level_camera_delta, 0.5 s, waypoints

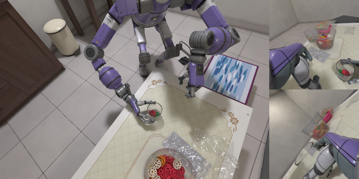R 26 695 274, 98 12 -15, -15 -1 -99, 91, tips 15 -6 124, 20 101 126, 4 99 125, -12 100 122. L 164 545 312, -32 95 -6, -19 0 98, 32, tips 15 -14 109, 15 -79 109, 6 -44 74, -10 -40 66. Camera 752, -9 85 52, 99 11 0

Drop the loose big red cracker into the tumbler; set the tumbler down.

R462494506500500500505t500494499i500505499m500507500r500506500 L500500500500500500499t500500500i500500500m500500500r500500500
